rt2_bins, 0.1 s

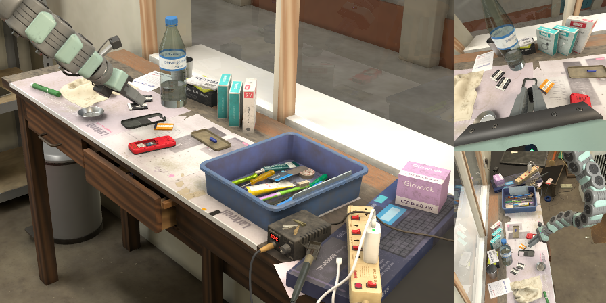R 359 102 84, 73 13 -68, 17 -98 0, 14. Camera -602 -1463 822, 56 70 -44, 78 -63 0

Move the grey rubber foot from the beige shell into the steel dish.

0 119 143 127 128 128 134 233
